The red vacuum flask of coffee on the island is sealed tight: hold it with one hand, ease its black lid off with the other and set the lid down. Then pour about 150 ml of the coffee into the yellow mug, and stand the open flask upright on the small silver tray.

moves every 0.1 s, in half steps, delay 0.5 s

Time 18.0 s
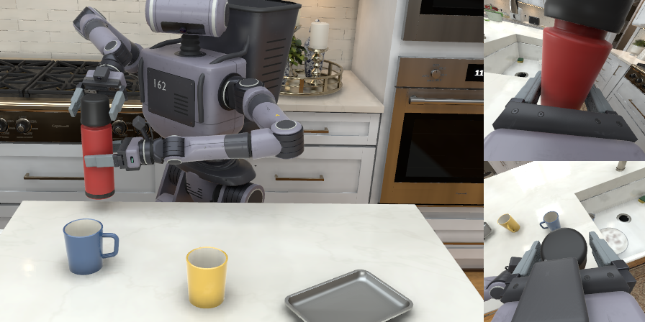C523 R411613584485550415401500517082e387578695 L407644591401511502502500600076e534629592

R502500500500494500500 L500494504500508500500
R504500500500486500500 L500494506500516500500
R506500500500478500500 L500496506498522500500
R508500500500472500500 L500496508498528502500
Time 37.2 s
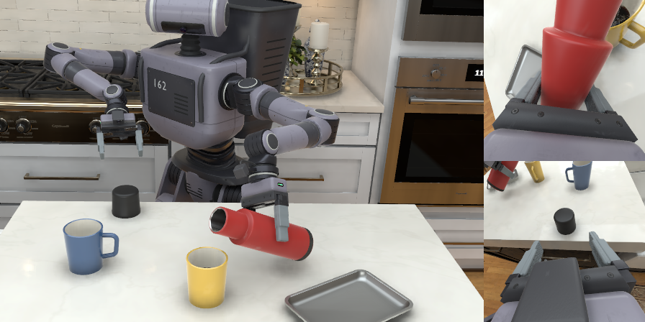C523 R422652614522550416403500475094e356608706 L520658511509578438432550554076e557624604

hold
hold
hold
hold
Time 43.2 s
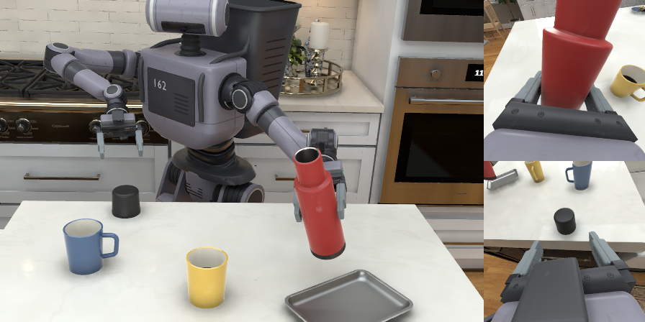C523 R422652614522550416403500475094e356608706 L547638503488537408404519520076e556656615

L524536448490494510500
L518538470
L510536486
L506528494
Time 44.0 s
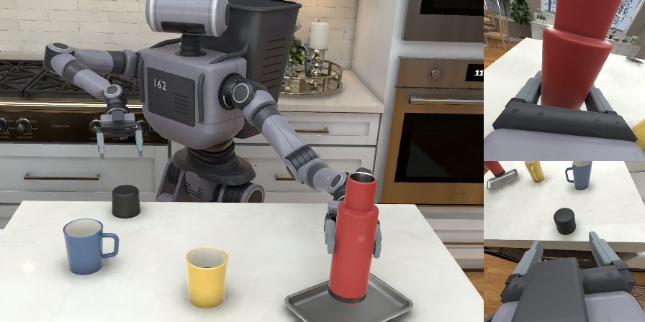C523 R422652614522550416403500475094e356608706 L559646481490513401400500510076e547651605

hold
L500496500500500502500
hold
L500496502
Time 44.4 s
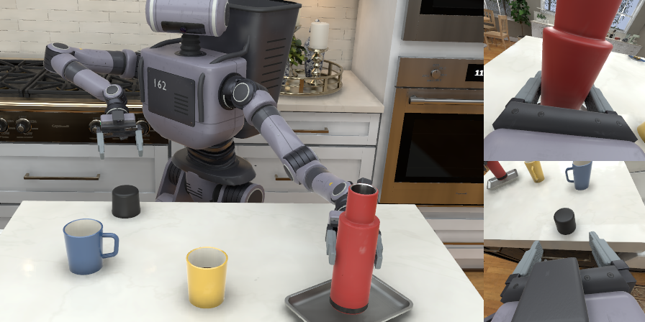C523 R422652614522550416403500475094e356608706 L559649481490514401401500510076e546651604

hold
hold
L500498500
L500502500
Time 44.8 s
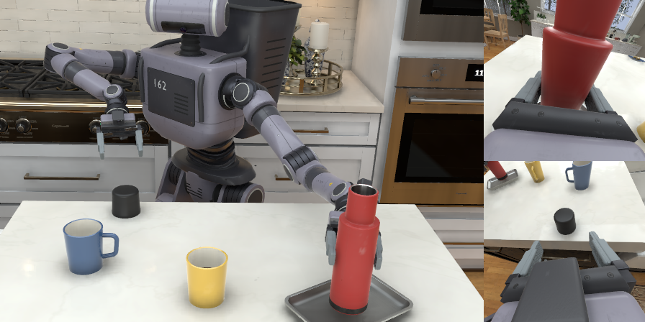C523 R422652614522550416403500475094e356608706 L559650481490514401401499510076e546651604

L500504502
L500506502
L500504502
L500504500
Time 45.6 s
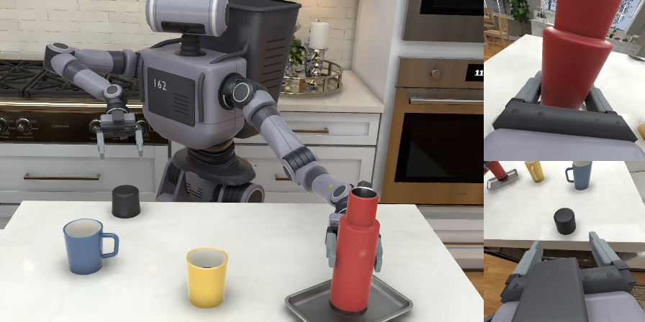C523 R422652614522550416403500475094e356608706 L559651481490514401401499510076e546652604

L500506500
L500510500
L500498500500500500500
hold
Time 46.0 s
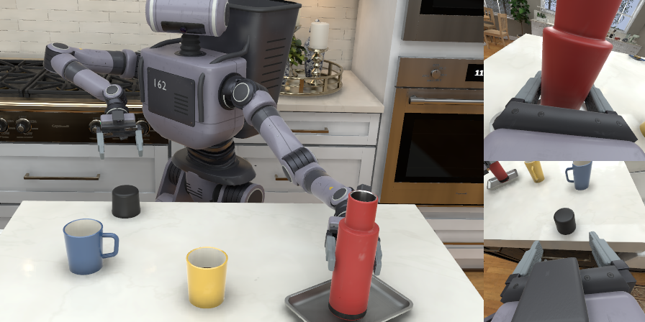C523 R422652614522550416403500475094e356608706 L559653481490514401401499510076e545652604

hold
hold
hold
hold
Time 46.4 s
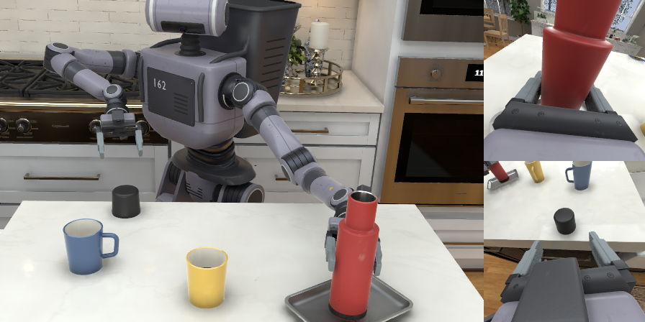C523 R422652614522549416403500475094e356608706 L559653481490513401401500510076e545652604

L500500500500500500518
hold
hold
hold
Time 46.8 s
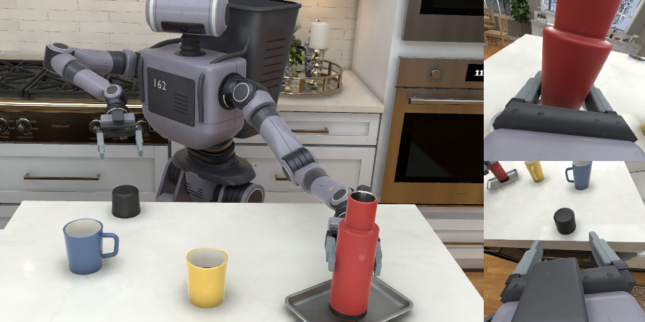C523 R422652614522550416403500475094e356608706 L559653481490513401401500510076e545652604

hold
hold
L498500502
L498500508
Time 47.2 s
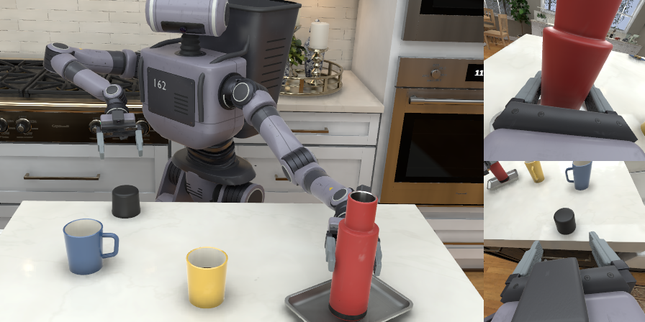C523 R422652614522550416403500475094e356608706 L559653481490514401401500510085e545652604

L500498516
L502496528
L502492542
L502490554
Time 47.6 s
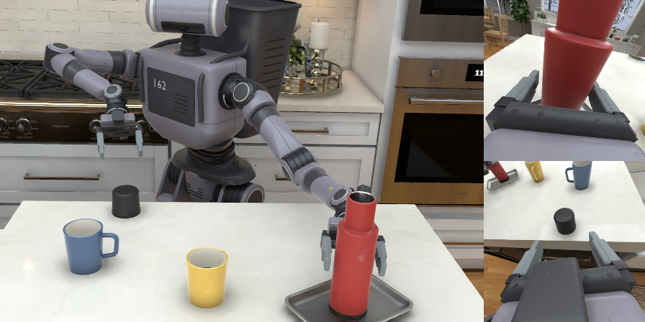C523 R422652614522550416403500475094e356608706 L559653481490513401401500510094e545652605

L504486562500502500500
L506480568
L506474572
L508464574
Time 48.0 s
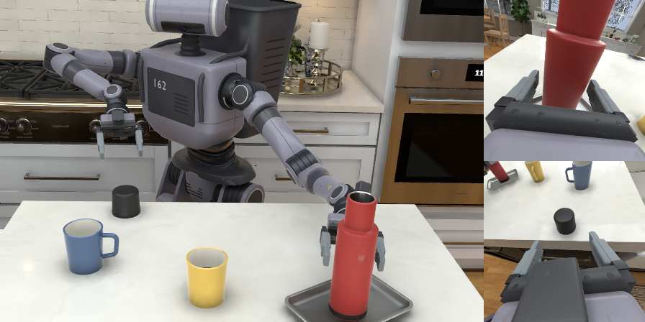C523 R422652614522550416403500475094e356608706 L560652487490514401400500510094e551657611

L508458572
L506456564
L504460552
L502468534
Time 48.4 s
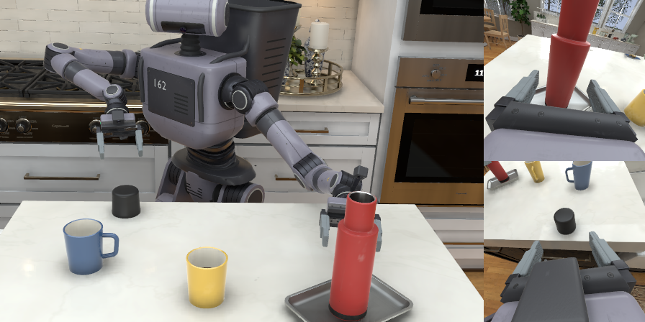C523 R422652614522550416403500475094e356608706 L561648501490514401401500510094e556665623

L500482518
L500492508
hold
hold
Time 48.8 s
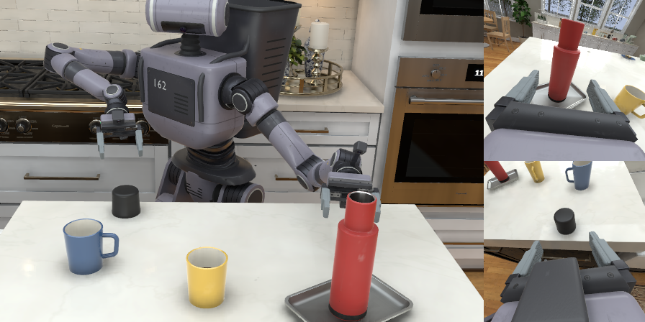C523 R422652614522550416403500475094e356608706 L563639515490514401400500510094e559668631

hold
hold
L500500498
L500502496
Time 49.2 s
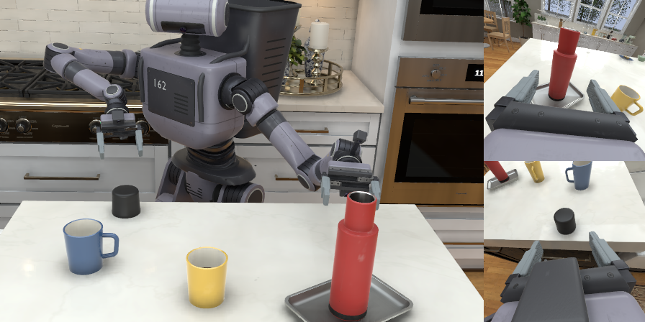C523 R422652614522550416403500475094e356608706 L563637518490514401400499510094e559669632

hold
hold
hold
hold
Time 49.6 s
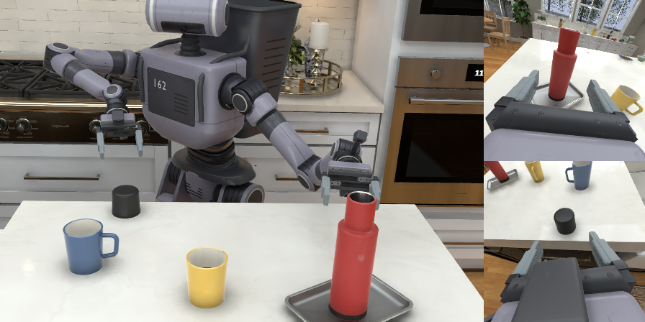C523 R422652614522550416403500475094e356608706 L563637517490514401400499510094e559669631

hold
hold
hold
hold
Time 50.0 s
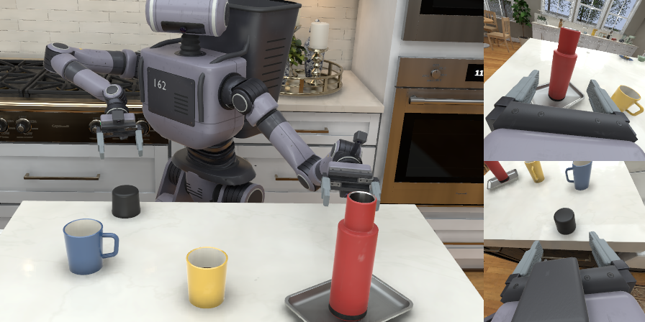C523 R422652614522550416403500475094e356608706 L563637517490514401401499510094e559669631

hold
hold
hold
hold
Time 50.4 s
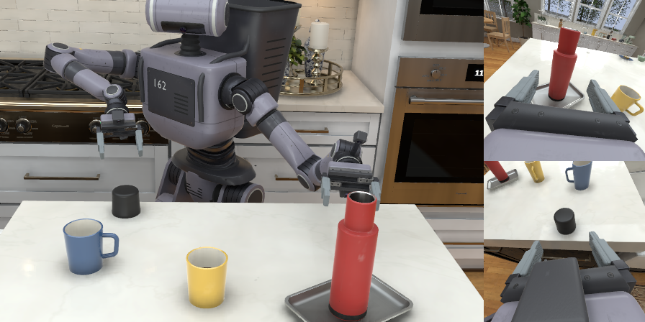C523 R422652614522550416403500475094e356608706 L563637517490514401401499510094e559669631

hold
hold
hold
hold
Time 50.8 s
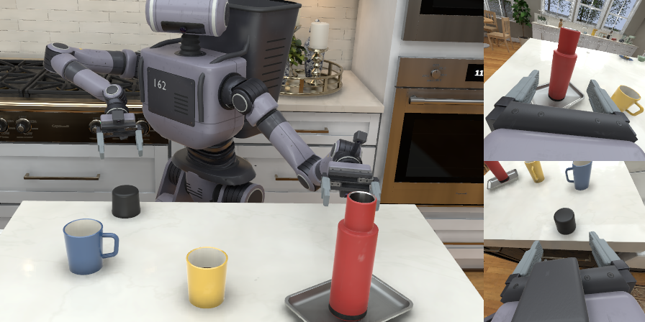C523 R422652614522550416403500475094e356608706 L563637517490514401401499510094e559669631

hold
hold
hold
hold
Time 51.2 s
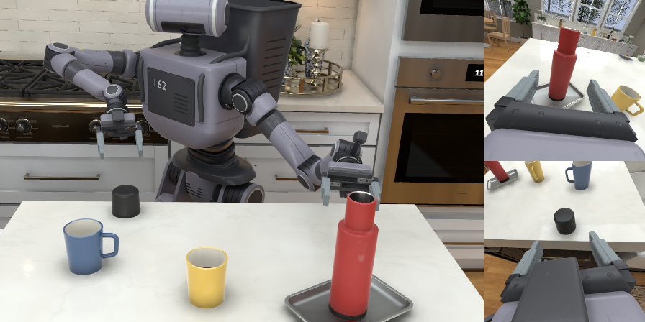C523 R422652614522550416403500475094e356608706 L563637517490514401401499510094e559669631

done
